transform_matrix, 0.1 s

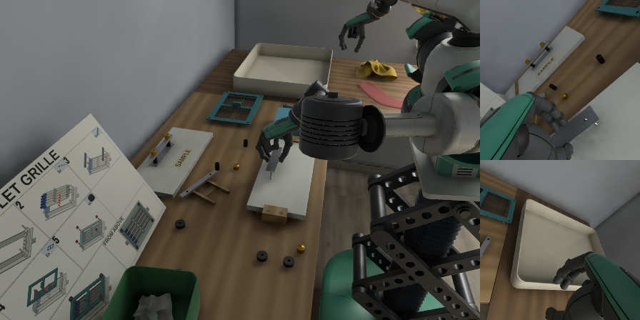R 266 -541 223, 0 0 -100, 88 -47 0, 34, tips 15 22 124, 24 72 125, 7 71 125, -10 40 66, -22 39 60. L 446 37 70, -1 13 -99, -100 2 2, 22, tips 15 -28 124, 24 -65 126, 7 -65 125, -10 -43 56, -22 -41 51. Camera 334 862 638, 21 -79 -57, -97 -25 0
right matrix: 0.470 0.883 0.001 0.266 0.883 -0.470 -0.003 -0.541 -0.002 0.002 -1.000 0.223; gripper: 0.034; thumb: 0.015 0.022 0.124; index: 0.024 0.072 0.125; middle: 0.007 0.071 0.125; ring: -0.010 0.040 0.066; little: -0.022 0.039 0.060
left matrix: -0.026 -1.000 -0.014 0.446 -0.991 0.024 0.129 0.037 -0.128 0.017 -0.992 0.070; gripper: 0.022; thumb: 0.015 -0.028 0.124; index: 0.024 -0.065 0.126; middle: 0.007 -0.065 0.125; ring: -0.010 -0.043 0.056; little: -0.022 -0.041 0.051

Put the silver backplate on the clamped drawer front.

right thumb: 0.015 0.023 0.124; little: -0.021 0.039 0.060
left matrix: -0.026 -1.000 -0.014 0.446 -0.991 0.024 0.129 0.037 -0.129 0.017 -0.992 0.065; gripper: 0.007; thumb: 0.016 -0.037 0.122; index: 0.023 -0.060 0.125; middle: 0.006 -0.061 0.124; little: -0.021 -0.040 0.051
